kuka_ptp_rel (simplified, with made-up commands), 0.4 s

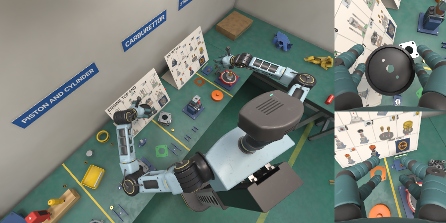R joints 71 78 -79 104 -120 40 -57, 602 -378 252, 74 7 -67, 9 -100 0, 32, tips 19 -24 131, 19 24 131, -19 24 131, -19 -24 131. L joints 23 49 -10 107 -98 79 -123, 519 226 261, 36 -59 -72, -86 -52 0, 85, tips 18 51 131, 19 -50 131, -19 -52 131, -19 52 132. Torso joints 793. Base. Camera 56 337 1144, 38 -22 -90, -49 -87 0

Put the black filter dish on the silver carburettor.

R: PTP_REL {A1 0.03, A2 0.05, A3 0.03, A4 0.08, A5 0.02, A6 0.05, A7 0.00}
R: GRIP(32.2)
L: PTP_REL {A1 13.16, A2 -12.24, A3 -12.59, A4 -9.09, A5 -1.82, A6 3.90, A7 -5.37}
L: GRIP(85.0)
L: SET_ring({ring_x 0.0, ring_y -1.0, ring_z -1.1})
